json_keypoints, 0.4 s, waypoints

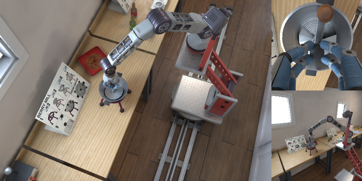R 594 504 217, 0 0 -100, -97 -22 -1, 11, tips 19 -13 147, 18 14 147, -18 17 147, -18 -16 147. Base. Camera 156 1130 1703, 17 -39 -91, -94 -35 -2
{"arm": {"points": [593.0, 503.9, 337.5, 608.9, 507.9, 217.6, 578.3, 500.8, 217.4], "thumb": [18.8, -13.1, 147.4], "index": [18.4, 14.3, 147.1], "middle": [-18.4, 16.9, 147.2], "ring": [-18.4, -16.2, 146.5]}, "base": [0.0, 0.0, 0.000]}

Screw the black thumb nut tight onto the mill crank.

{"arm": {"points": [592.9, 503.0, 336.6, 602.2, 499.6, 216.6, 584.5, 508.8, 216.6], "thumb": [18.4, 6.8, 139.0], "index": [18.4, -8.1, 136.2], "middle": [-18.4, -8.0, 135.6], "ring": [-18.4, 8.4, 135.9]}, "base": [0.0, -0.2, 0.000]}
